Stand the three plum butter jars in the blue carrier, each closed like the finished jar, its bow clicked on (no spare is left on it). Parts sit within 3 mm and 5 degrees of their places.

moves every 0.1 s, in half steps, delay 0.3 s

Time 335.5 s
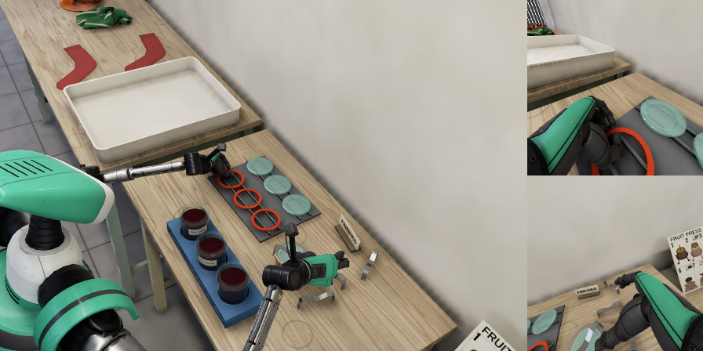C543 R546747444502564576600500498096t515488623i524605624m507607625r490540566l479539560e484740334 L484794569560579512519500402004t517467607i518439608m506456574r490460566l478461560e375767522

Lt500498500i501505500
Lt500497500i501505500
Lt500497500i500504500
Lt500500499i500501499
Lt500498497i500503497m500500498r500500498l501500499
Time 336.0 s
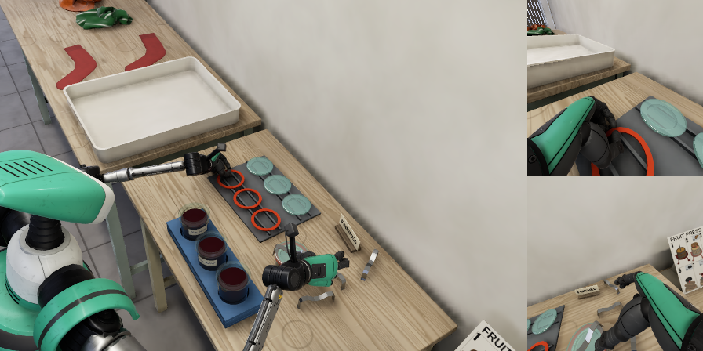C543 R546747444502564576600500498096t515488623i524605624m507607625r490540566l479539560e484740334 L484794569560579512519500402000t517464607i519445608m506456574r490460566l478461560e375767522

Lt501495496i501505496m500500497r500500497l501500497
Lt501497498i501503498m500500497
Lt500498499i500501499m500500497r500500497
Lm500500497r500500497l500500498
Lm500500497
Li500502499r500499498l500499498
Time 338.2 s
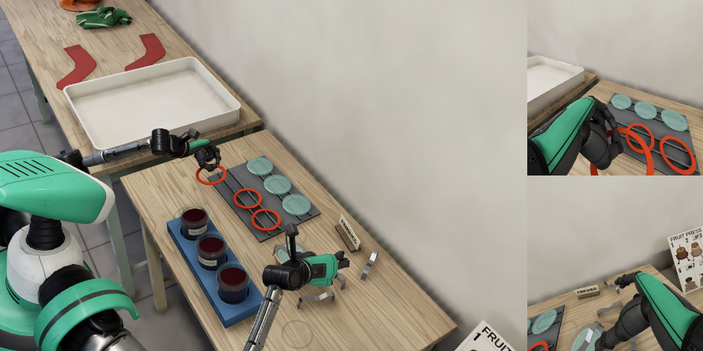C543 R546747444502564577600500498096t515488623i524605624m507607625r490540566l479539560e484740334 L475759534558579482469501405000t517465606i519446608m506456564r490458558l478459552e363759529

L479520409497530501500
L483516430499524502500
L488510456500516500500i501504497
L495506476500510500500t501497498i501503498
L498502490i500502499m500501502r500501502l501501501
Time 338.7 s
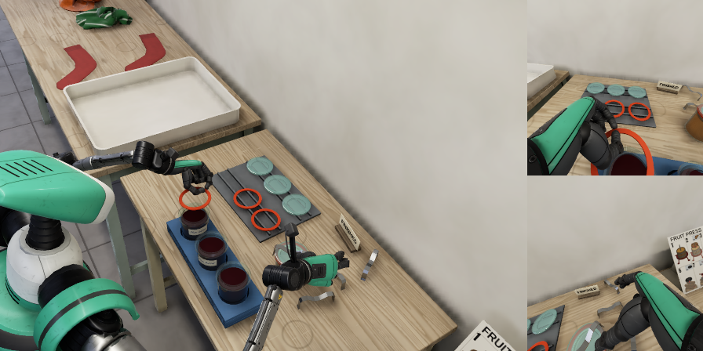C543 R546747444502564576600500498096t515488623i524605624m507607625r490540566l479539560e484740334 L469760508550579465442500418000t517465607i519447608m506455563r490457556l478458551e357761529

L500500496m500501503r500501503l501501502
Lt500498499m500501504
Lr500501502l500501502
hold
hold
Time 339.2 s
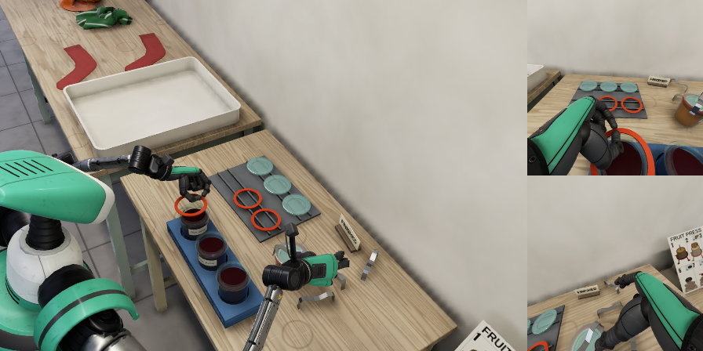C543 R546747444502564576600500498096t515488623i524605624m507607625r490540566l479539560e484740334 L468762503548579462437500422000t518465606i519446608m506456565r490458558l479459553e356762528

hold
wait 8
L503504497504500500500
L506510496510500498500
L507518494514500497500
L506524496514500497500e498504499
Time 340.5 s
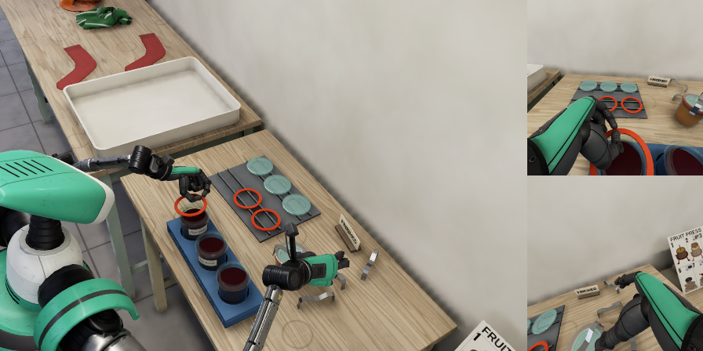C543 R546747444502564576600500498096t515488623i524605624m507607625r490540566l479539560e484740334 L468762503548579462437500422000t517465606i519446608m506456567r490459560l478460554e356762528

L503528497e494504498
L500526500e493506497
L501518503e495504496
L503510503
L503502503t500499500i500501500
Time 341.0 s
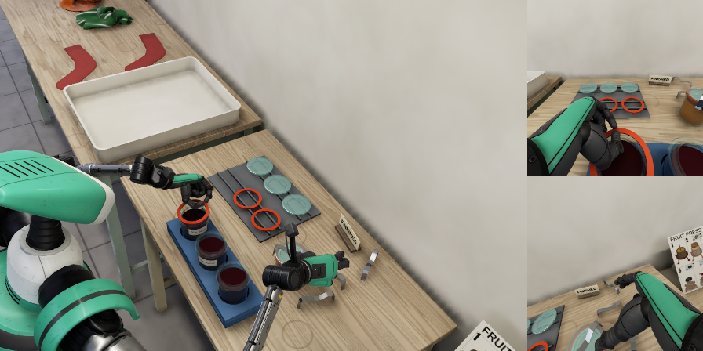C543 R546747444502564576600500498096t515488623i524605624m507607625r490540566l479539560e484740334 L469767503549581469437509423000t517465606i519446608m506456567r490459560l478460554e356763528

L502502501t500501500i500499500
Lt500502500i500498500
Lt500503500i500497500
Lt500504501i500497500
Lt499507502i499493500m500500501r500500501l500500501
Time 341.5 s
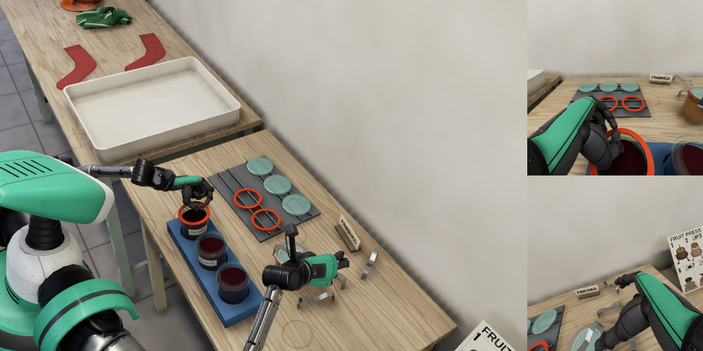C543 R546747444502564577600500498096t515488623i524605624m507607625r490540566l479539560e484740334 L470769503549581469437509423000t518465606i519446608m506456567r490459560l478460554e355764527

Lt499509502i499492500m500500504r500501503l501501502
Lt499508501m500500505r500501505l501501503
Lt499504500m500500505l501501503
Lt500498499r500500502
Lt501496499m500500502r500500502l500500502
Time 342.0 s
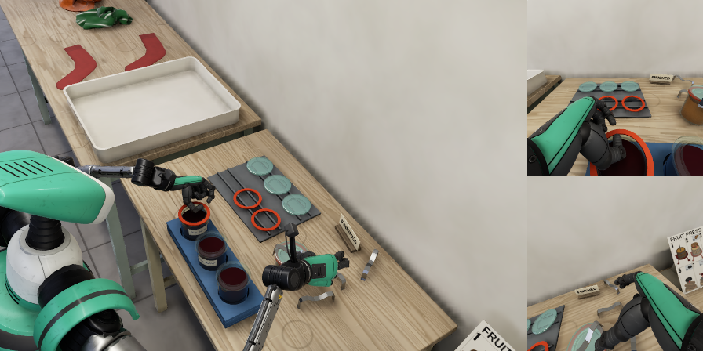C543 R546747444502564576600500498096t515488623i524605624m507607625r490540566l479539560e484740334 L470769503549581469437509423008t518471607i518439608m506456568r490459561l478460555e355764527

Lt501496500
hold
Lt500499500
hold
hold
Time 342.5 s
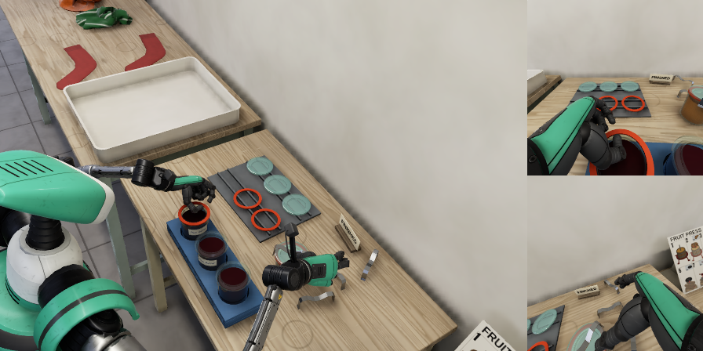C543 R546747444502564576600500498096t515488623i524605624m507607625r490540566l479539560e484740334 L470770503549581469437509423010t518471607i518436608m506457574r490460566l478461559e355764527

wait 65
L501486503502498501500
L505472509500496500500
L519466527499488502500
L532472548498480504500
L542496561497476503500
L548522567497472503500
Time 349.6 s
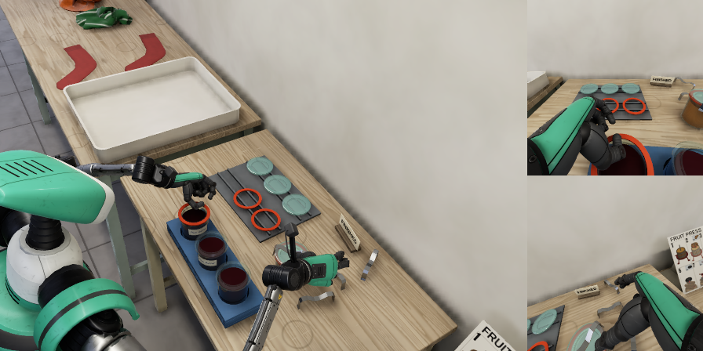C543 R546747444502564576600500498096t515488623i524605624m507607625r490540566l479539560e484740334 L470767504550582470438509422010t518471606i518436608m506457574r490460566l478461559e357763528

L550542573497470503500e541506491
L551546575497468503500e541504489
L551550575497468503500e547506485
L551550575498468504500e553506483
L551550575498468504500e556504480
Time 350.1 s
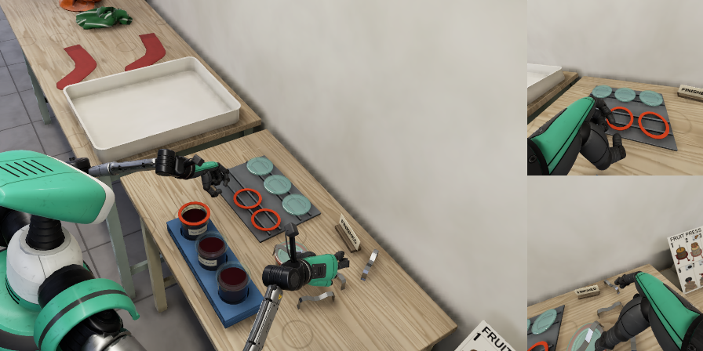C543 R546747444502564576600500498096t515488623i524605624m507607625r490540566l479539560e484740334 L483770522552583480459504409010t518471606i518436608m506457574r490460566l478461559e368763526

L550546573499470502500e559500479
L542538561499474502500e551496480
L531532545499480502500
L521518528500486500500
L511510515500492500500
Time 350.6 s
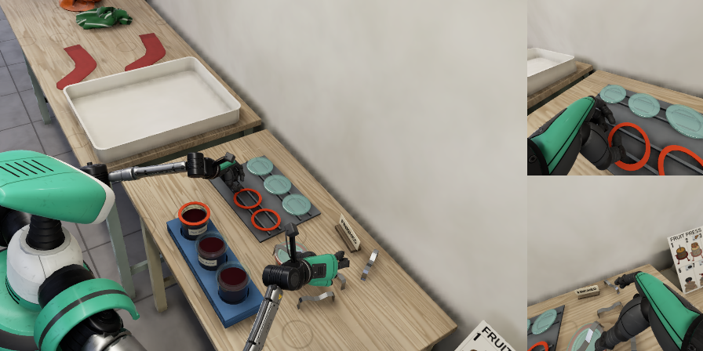C543 R546747444502564576600500498096t515488623i524605624m507607625r490540566l479539560e484740334 L495781539553584491482501402010t518471606i518436608m506457574r490460566l478461559e381764522

L503502508
L501500503
hold
L500500500
hold
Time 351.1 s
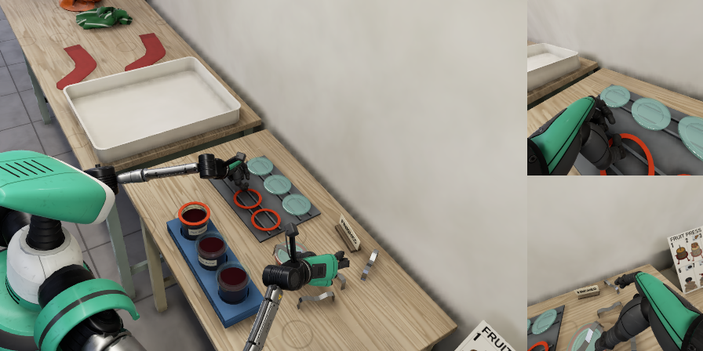C543 R546747444502564576600500498096t515488623i524605624m507607625r490540566l479539560e484740334 L500786546553585496493500400010t518471606i518436608m506457574r490460566l478461559e388763519

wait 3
L500500500
L503510497
L506520496
L506528496
L505530498
L503526499
L501516498
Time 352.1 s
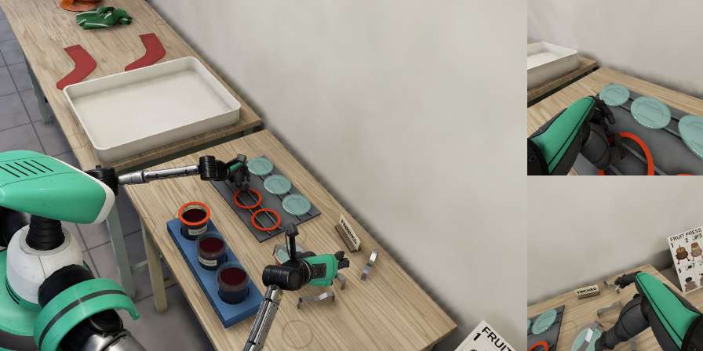C543 R546747444502564576600500498096t515488623i524605624m507607625r490540566l479539560e484740334 L501789546553585496493500400010t518471606i518436608m506457574r490460566l478461559e389764518

L498508499
hold
hold
Lt499498500i500503499
Lt499496500i500506499
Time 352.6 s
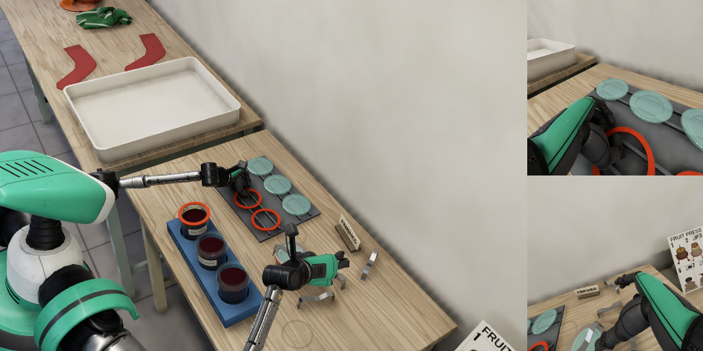C543 R546747444502564576600500498096t515488623i524605624m507607625r490540566l479539560e484740334 L501794546553585496493500400009t518471606i518436608m506457574r490460566l478461559e389766517

Li500505500
Lt500496500i501505500
Li501505500
Li501505500
Lt499498500i500505500
Lt499497501i500505500
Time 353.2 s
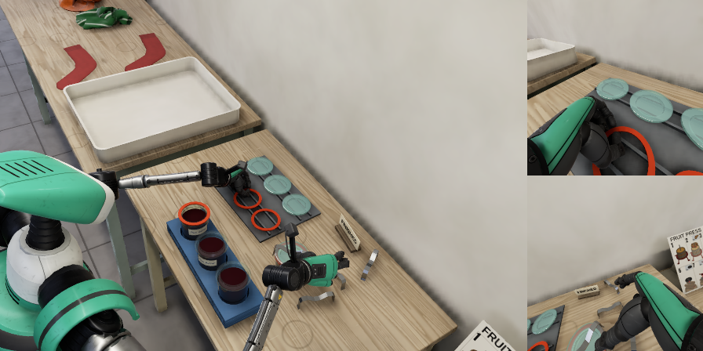C543 R546747444502564577600500498096t515488623i524605624m507607625r490540566l479539560e484740334 L501794546553585496493500400003t518467606i518441608m506457574r490460566l478461559e389766517

hold
Lt500500499i501502499
Lt500498498i501504497m500500498r500500498l501499499
Lt500496497i501505496m500500497r500500497l501499497
Lt500497498i501503497m500500497
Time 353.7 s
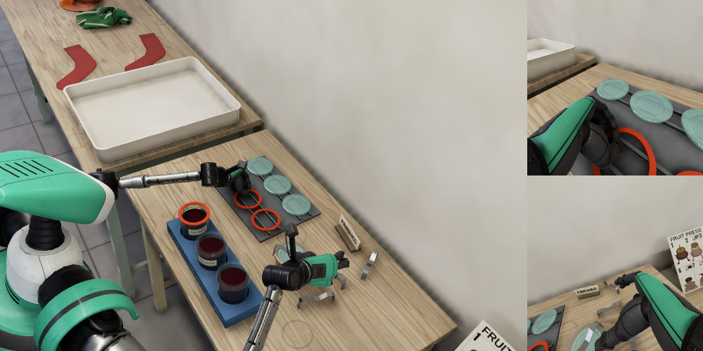C543 R546747444502564577600500498096t515488623i524605624m507607625r490540566l479539560e484740334 L501794546553585496493500400000t518464607i519446609m506457574r490460566l478461559e389766517

Li501504497m500500497r500500497
Lt499498499i500502498m500500497r500500497l500500498
Lt499499500i500502499m500500497l500500498
Lr500499498l500499498
hold
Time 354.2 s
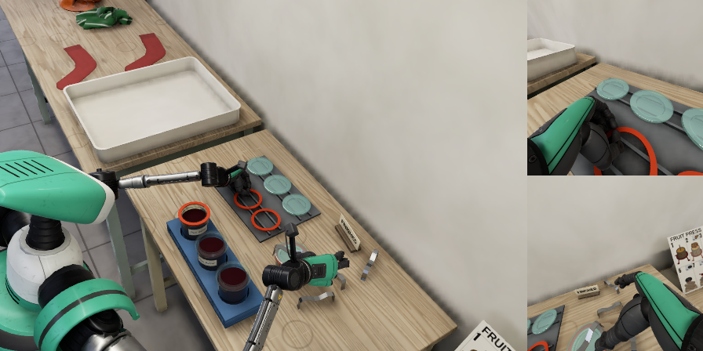C543 R546747444502564576600500498096t515488623i524605624m507607625r490540566l479539560e484740334 L501794546553585496493500400000t519465606i520447608m506456570r490460563l479460556e389766517

L500496500t499498500i500503499
L501482498
L500462494
L500436478501506498500t501497499l500500501e500480511
L498418462500510500500e501474513
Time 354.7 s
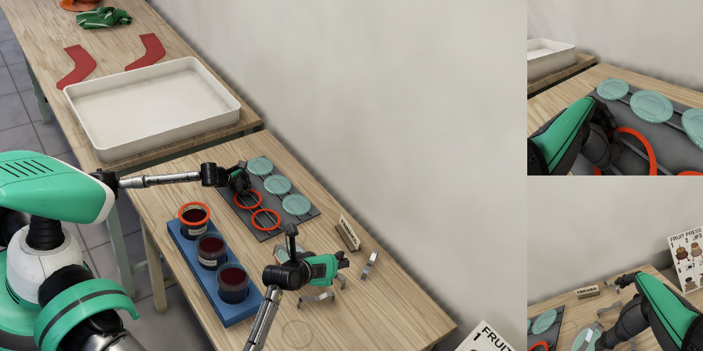C543 R546747444502564576600500498096t515488623i524605624m507607625r490540566l479539560e484740334 L501794546553585496493500400000t518465606i519446608m507456568r490459560l478459554e389766517

L497406449500514500500e504472512
L498406441500516500500t500496498i501503499
L500410433500518500500i501504498l501500499
L500422422499520502500t500495497m500499499r500499499
L498440410499520502500m500499498r500499498
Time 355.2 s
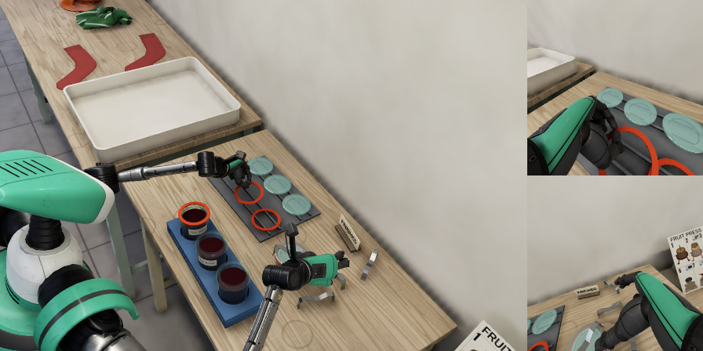C543 R546747444502564576600500498096t515488623i524605624m507607625r490540566l479539560e484740334 L501777539553585493487500401000t518465607i519447608m507457567r490459560l478459555e389761519

L498458400500520500500t500496498i500503498l500500499e518490494
L499476392500520500500i500504498
L500490390500518500500t500495498
L498498389499518502500
L498500389497518501500t501496498i501503498m500500501r500500501
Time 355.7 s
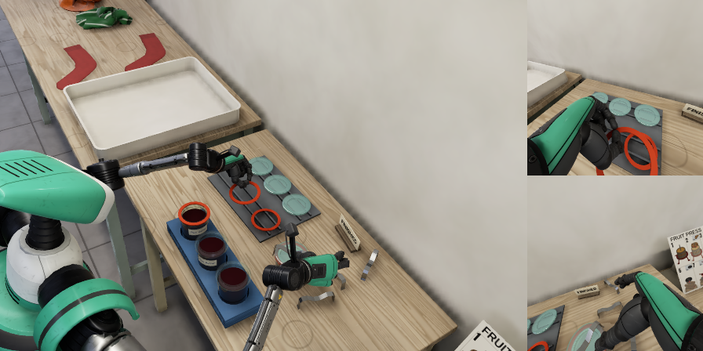C543 R546747444502564576600500498096t515488623i524605624m507607625r490540566l479539560e484740334 L501759517551585484470500404000t518465607i519447608m507456566r490458559l479459554e393757519

L499500387498518499500l501500501e527504477
L499500387500518500500e529496477
L500498390500518500500m500500501r500500501e528480484
L499500392499516502500e533480479
L497500391500516500500e534490471
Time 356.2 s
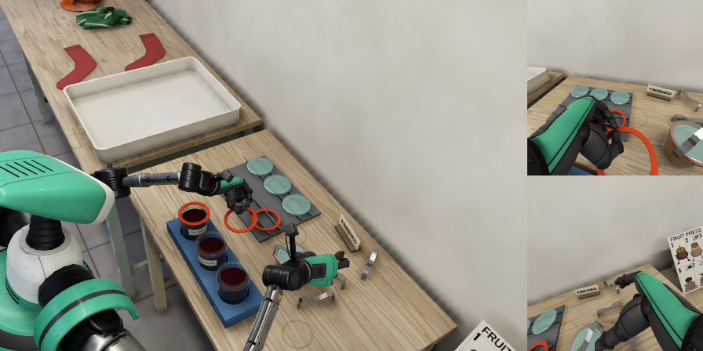C543 R546747444502564576600500498096t515488623i524605624m507607625r490540566l479539560e484740334 L500758488547585476455500410000t518465607i519447608m507456566r490458559l478459553e400759513

L498502395500516500500t500496498i500503499e532500464
L499506419500514500500e523504471
L501514446499512502500e512506481
L501518472497508501500
L499514491498504499500
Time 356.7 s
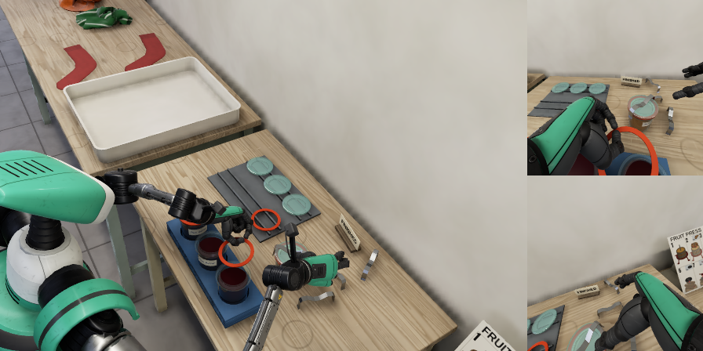C543 R546747444502564576600500498096t515488623i524605624m507607625r490540566l479539560e484740334 L499758459544585470443500418000t518465607i519447608m507456567r490458560l479459554e408756506

L498508499
L500504500500502500500
L500500500
hold
hold
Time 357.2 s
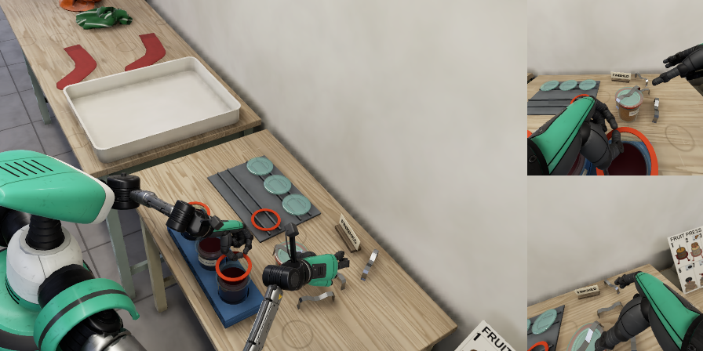C543 R546747444502564576600500498096t515488623i524605624m507607625r490540566l479539560e484740334 L499761451542585467438500422000t518465607i519447609m507456567r490458560l479459554e409757504

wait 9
L499510497502500501500
L498520495503500503500
L497526492503500503500
L498526495
L499524497
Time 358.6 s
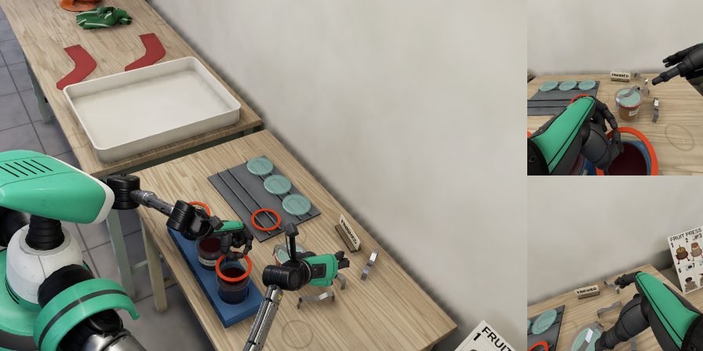C543 R546747444502564576600500498096t515488623i524605624m507607625r490540566l479539560e484740334 L499762451541585467437500422000t518465607i519447609m507456567r490458560l479459554e409758504

L499522502
L500514504
L502506505t500497498i500502499
Lt500499500i500501500
L501502503t500501500i500499500
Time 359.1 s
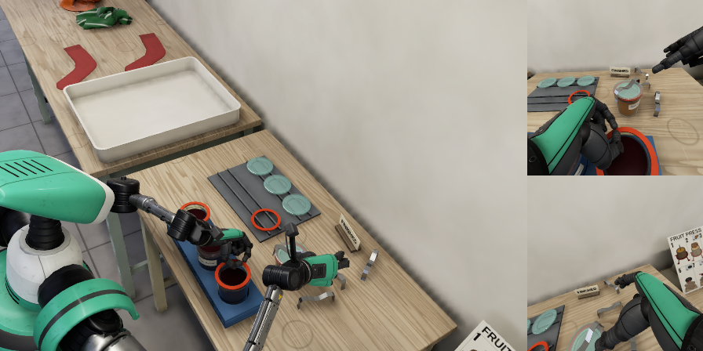C543 R546747444502564576600500498096t515488623i524605624m507607625r490540566l479539560e484740334 L499768450540586468437500422000t518465607i519447609m507456567r490458560l479459554e408761503

Lt500502500
Lt500503500i500498499
Lt499504501i499497500
Lt499507501i499492500m500500501r500500501l500500501
Lt499510501i499490500m500500502r500501503l500501502
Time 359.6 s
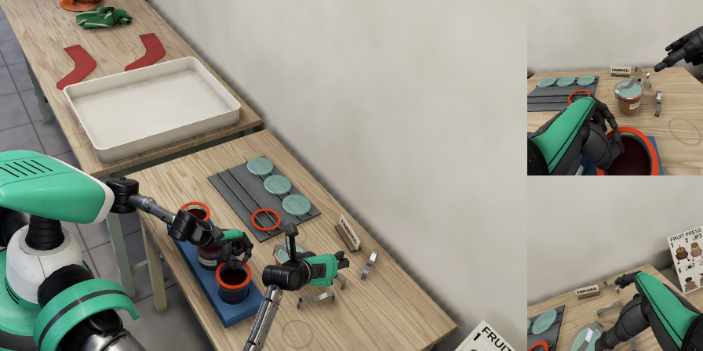C543 R546747444502564577600500498096t515488623i524605624m507607625r490540566l479539560e483740334 L499770451540586468437500422000t518465606i519446609m507456567r490458560l479459554e408761503

Lt498509501m500499503r500502503l500501504
Lt498507501m500501505r500502503l500502503
Lt499500500i500499499m500501505r500501503l500501503
Lt501495499
Lt501494499
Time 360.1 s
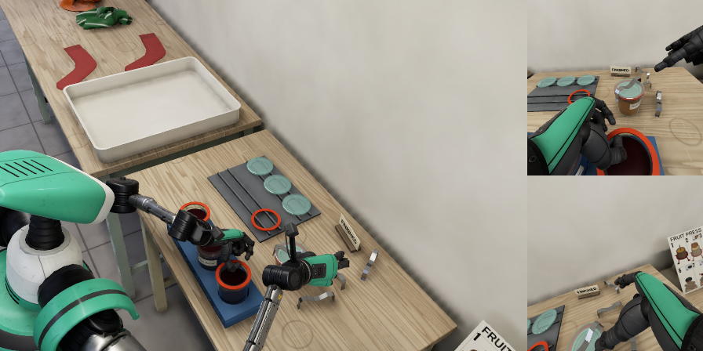C543 R546747444502564576600500498096t515488623i524605624m507607625r490540566l479539560e484740334 L499770451540586468437500422011t518473606i518437609m507456568r490459562l479460556e408761503

Lr500499501
Lt500498500
hold
Lt500498500
hold
hold
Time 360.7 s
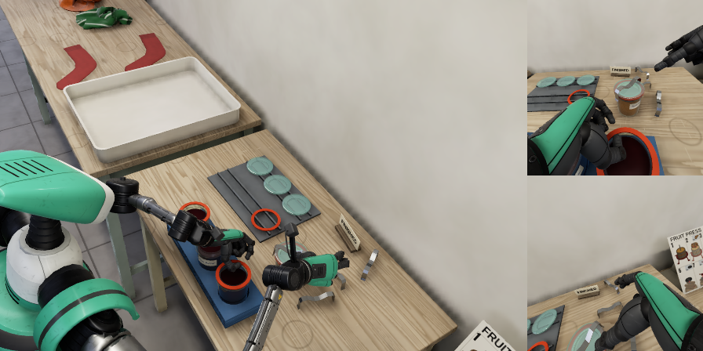C543 R546747444502564576600500498096t515488623i524605624m507607625r490540566l479539560e483740334 L499770451540586468437500422011t517472606i518435608m507456574r490460565l478461559e408761503

hold
hold
hold
hold
hold
Lt500498499
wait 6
Lt500499499
hold
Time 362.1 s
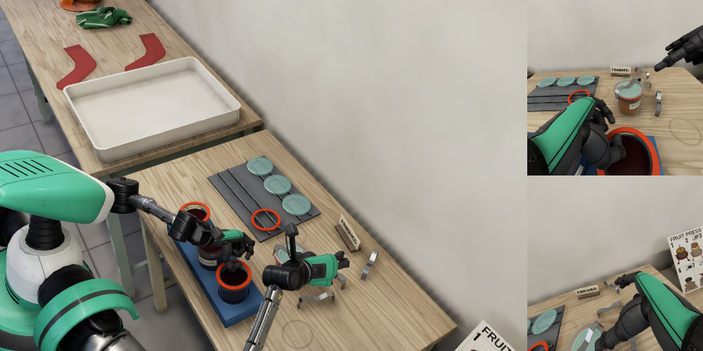C543 R546747444502564577600500498096t515488623i524605624m507607625r490540566l479539560e483740334 L499770451540586468437500422009t518470606i518435608m507456574r490460566l478461559e408761503

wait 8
Lt500499500
Lt499499500
hold
L500498500
L500488504500498500500
L501476509500496500500
L503478529501488503500t501500500
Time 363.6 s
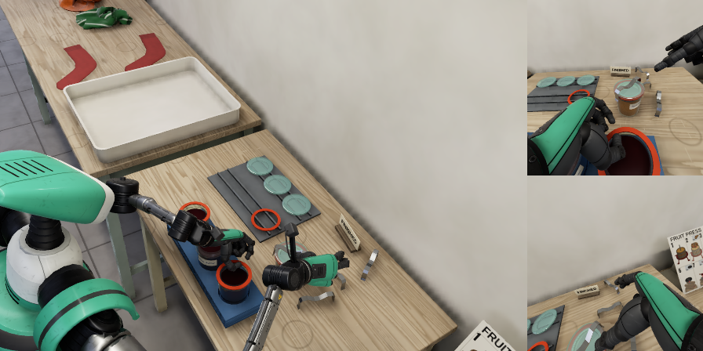C543 R546747444502564577600500498096t515488623i524605624m507607625r490540566l479539560e484740334 L499770451540586468437500422009t517470606i518435608m507456574r490460566l478461559e408761503

L507488551501478503500e502484510
L510502571499470502500
L511512584499464502500
L511522589501462503500
L512528587501462503500
